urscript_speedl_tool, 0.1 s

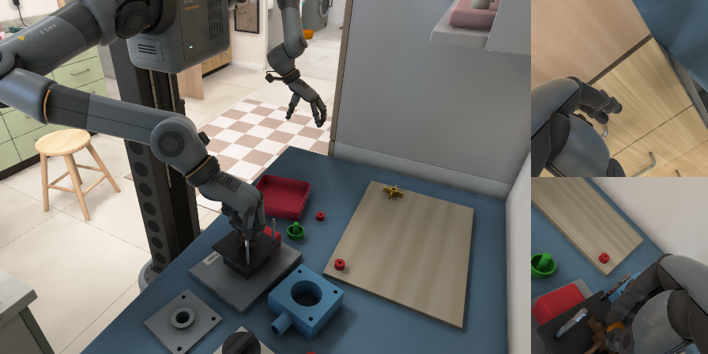R -36 479 530, 6 100 -2, 96 -7 -28, 2, tips 16 37 123, 24 56 124, 6 56 124, -13 42 57. L 138 533 1153, 0 100 0, -90 1 44, 96, tips 17 13 122, 29 -106 123, 6 -107 125, -18 -107 121. Camera 580, 0 56 83, 100 -1 0

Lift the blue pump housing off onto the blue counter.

speedl(in_tool([0.001, 0.003, -0.025, 0.00, 0.00, 0.00]), a=5) # right
rq_move(255) # right
set_thumb([0.000, 0.000, 0.000]) # right
set_index([0.000, 0.000, 0.000]) # right
set_middle([0.000, 0.000, 0.000]) # right
set_ring([0.000, 0.000, 0.000]) # right
speedl(in_tool([0.000, 0.000, 0.000, 0.00, 0.00, 0.00]), a=5) # left
rq_move(0) # left
set_thumb([0.000, 0.000, 0.000]) # left
set_index([0.000, 0.000, 0.000]) # left
set_middle([0.000, 0.000, 0.000]) # left
set_ring([0.000, 0.000, 0.000]) # left
